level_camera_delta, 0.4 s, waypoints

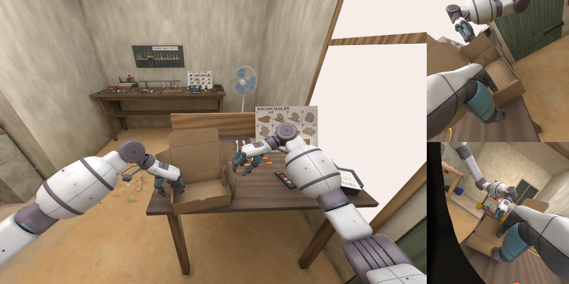R 116 467 514, -41 91 -8, -90 -41 -14, 16, tips 21 32 153, 23 84 155, 9 54 93. L -181 540 461, 0 100 1, -98 0 -19, 30, tips 21 -23 153, 22 -94 154, 8 -54 93. Base. Head 0 31. Camera 1412, 0 52 85, 100 0 0

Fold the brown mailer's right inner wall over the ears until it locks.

R463504500503496483500t500500500i499501500 L499510499498500500501t500500500i500500500m500499506 B500500500
